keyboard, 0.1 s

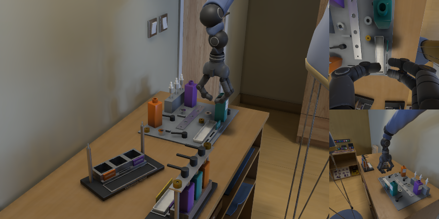R 213 680 1514, 0 100 0, 88 0 -48, 14, tips 0 -19 158, 15 18 161, -15 18 161. Base. Camera 841, 0 43 90, 100 -1 0

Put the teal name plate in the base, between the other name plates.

> d8 f19 w7 q1
